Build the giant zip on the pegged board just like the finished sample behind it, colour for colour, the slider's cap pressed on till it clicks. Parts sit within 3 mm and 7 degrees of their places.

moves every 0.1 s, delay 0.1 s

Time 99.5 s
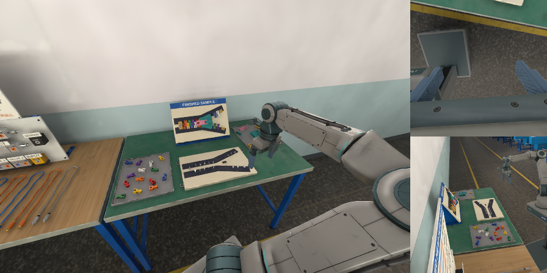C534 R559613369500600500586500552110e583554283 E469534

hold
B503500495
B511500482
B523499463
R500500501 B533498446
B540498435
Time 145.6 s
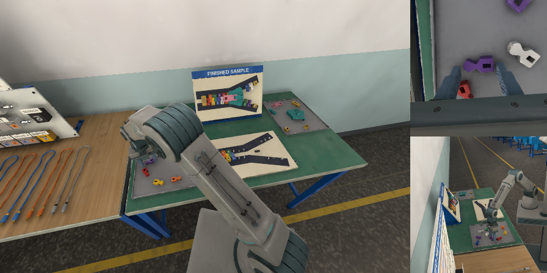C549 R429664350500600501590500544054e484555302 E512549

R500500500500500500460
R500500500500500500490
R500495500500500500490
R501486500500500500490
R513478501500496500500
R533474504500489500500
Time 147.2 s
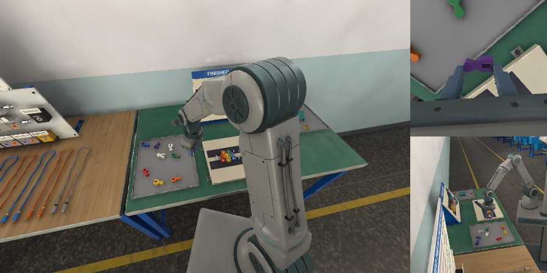C549 R488649358500600500539500592044e522532301 E512549

R568502508500477500500
R568503508500477499500
R566505508500477499500
R564507508500478500500
R553509506500482500500
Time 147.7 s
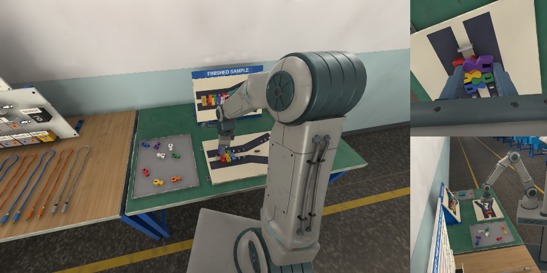C549 R523650362500600500499500600044e539530301 E512549

R536511504500488500500
R518509502500493499500
R506504501
hold
hold
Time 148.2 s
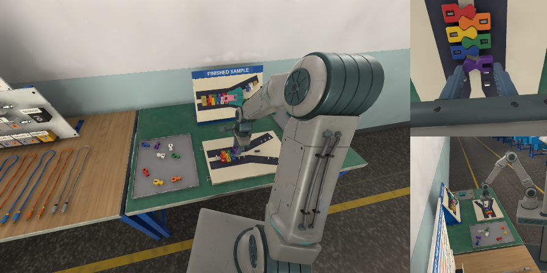C549 R540655364500600499479501598044e547531304 E512549

R500503500
R500506500
R500508500e497502505
R499509500501500500500e496503505
R499509500
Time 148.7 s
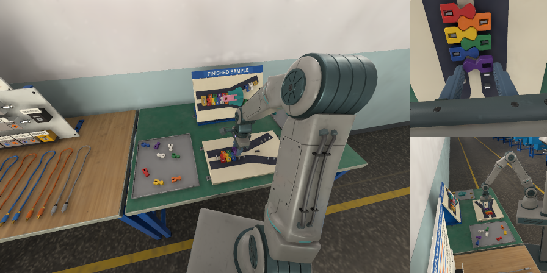C549 R540657364500600499480501598044e546532305 E512549

R499509499
R500505500
hold
hold
hold
R500500500500500500510
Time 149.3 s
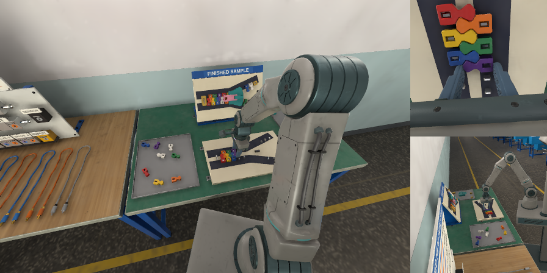C549 R539660364500600500479500598044e546533307 E512549

hold
hold
hold
R499496500
R497487500500502500500
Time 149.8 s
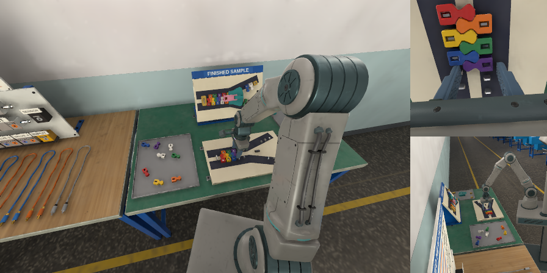C549 R539660364500600500479500598054e546533307 E512549

R484481500500509500500
R463479500500521500500
R445483500500531500500
R436487500500537500500
R433492500500539501500
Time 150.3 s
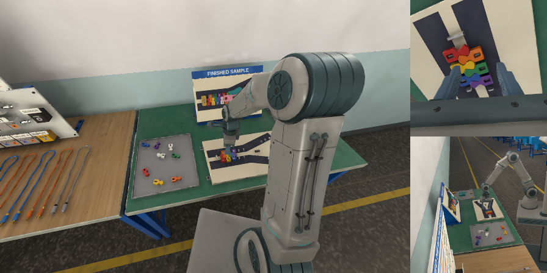C549 R523651364500600500512499599054e539530302 E512549

R432495500499539501500
R432497500499539500500
R433499500500539500500
R432500500500539500500e458512500
R433502500500540500500
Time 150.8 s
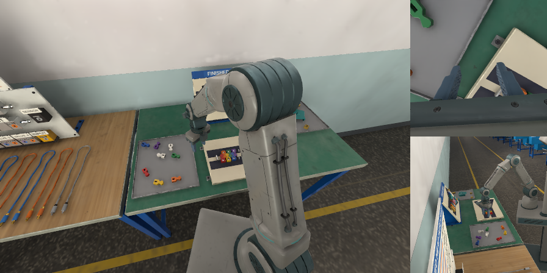C549 R488649364500600500573500568054e521534303 E512549

R432504500500540500500
R433506500500539501500
R434508500500538501500
R437512500500537500500
R449515500500530500500
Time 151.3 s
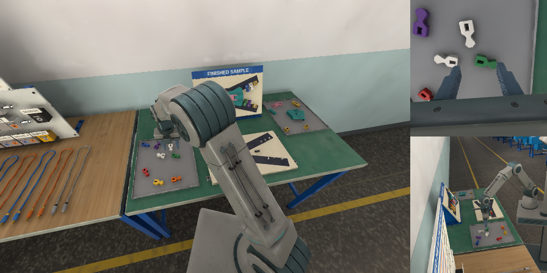C549 R453652364500600500600500506054e498544303 E512549

R468516500500519500500
R485511500500510501500
R496505500
hold
R501500500
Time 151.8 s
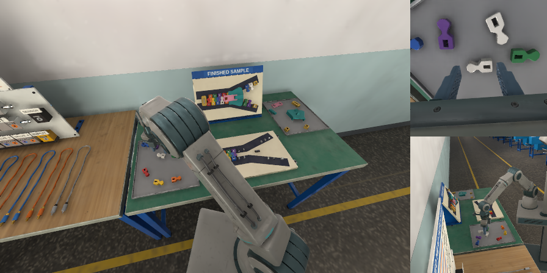C549 R441658363500600500598500481054e487553304 E512549

hold
R500504501
R500510500501499500500
R500514500
R501514500
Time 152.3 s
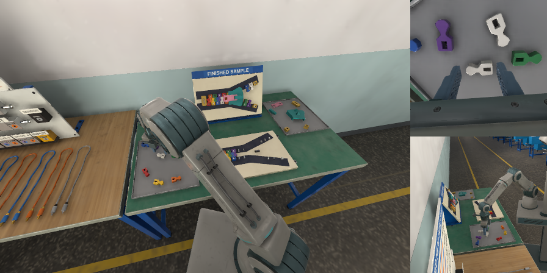C549 R441660363500600500598500482054e487554304 E512549

R501510500
R501505500
hold
hold
R500500500500500500460
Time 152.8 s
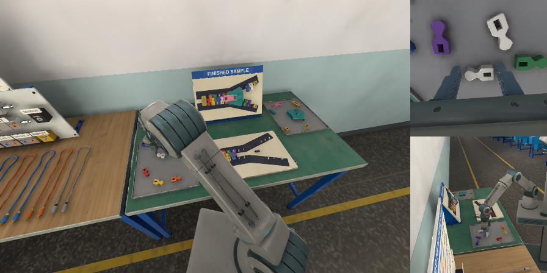C549 R441664363500600501598500482054e486555305 E512549

R500500500500500500460
R500500500500500500460
R500500500500500500490
R500499500500500500490
R501492500500500500490
R504483500500501500500
R520476499500507500500
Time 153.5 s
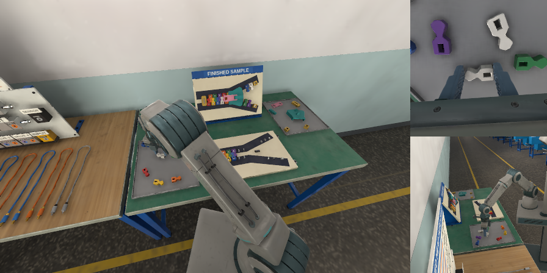C549 R441663363500600500598500482044e486555305 E512549

R538474498500513500500
R553478498500517500500
R560484498500519500500e525474486
R562490497500520500500
R563493497500520499500
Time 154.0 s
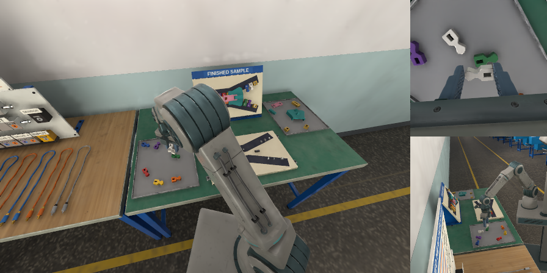C549 R461652363499600501592501460044e497543299 E512549

R564495497499521499500
R564496498499521500500
R563497498500521500500
R563498497500520500500
R563500497500520500500
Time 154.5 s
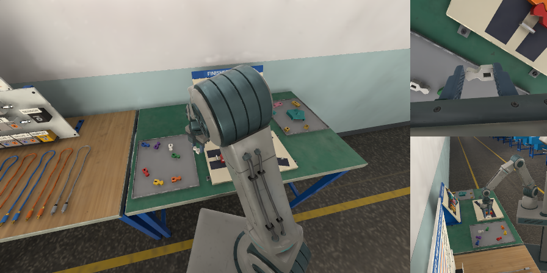C549 R494649362500600501571501429044e510534296 E512549

R563501498499521500500
R563502498499521500500
R563504498500520500500
R561506498500519500500
R556508498500518500500
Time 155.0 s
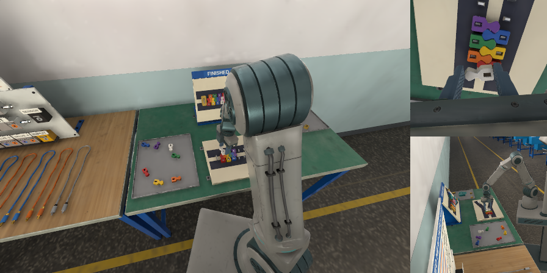C549 R526650361499600501541501409044e521530297 E512549

R541510498500514499500
R525510499500509499500
R510506499
R503503500
R500500500
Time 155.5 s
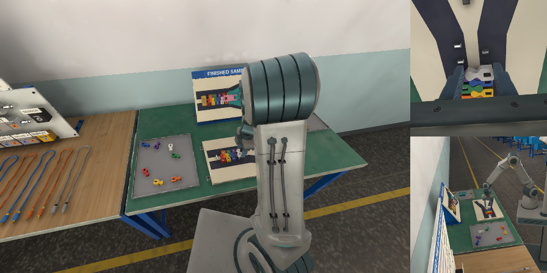C549 R545654360500600500521501402044e526532302 E512549

hold
hold
R499503500
R499506499500500499500
R499509499
R499509499
